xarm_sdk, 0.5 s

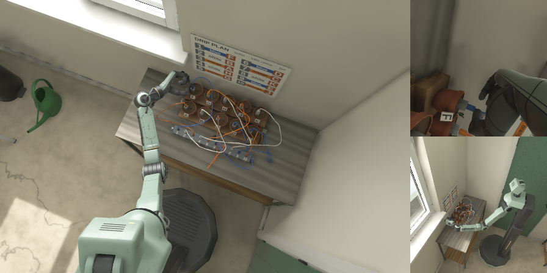R 746 155 153, 33 -87 -36, 94 34 3, 13, tips 22 34 128, 23 80 131, 8 52 89, -13 48 79. Base. Camera 212 -150 1519, 23 10 -97, 38 -93 0
arm.set_servo_cartesian([746.4, 154.6, 152.8, 174.5, 68.9, 104.7])
arm.set_gripper_position(96)
arm.move_thumb(21.8, 33.9, 128.5)
arm.move_index(23.0, 79.5, 131.0)
arm.move_middle(7.5, 52.5, 88.9)
arm.move_ring(-13.3, 48.4, 79.2)
base.move(0.0, 0.0, 0.0)

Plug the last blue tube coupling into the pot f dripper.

arm.set_servo_cartesian([741.5, 166.0, 163.7, 174.7, 68.9, 104.8])
arm.set_gripper_position(97)
arm.move_thumb(21.9, 34.2, 128.5)
arm.move_index(22.6, 79.3, 130.8)
arm.move_middle(7.5, 52.6, 89.2)
arm.move_ring(-13.3, 49.0, 78.6)
base.move(-0.1, 0.0, 0.0)
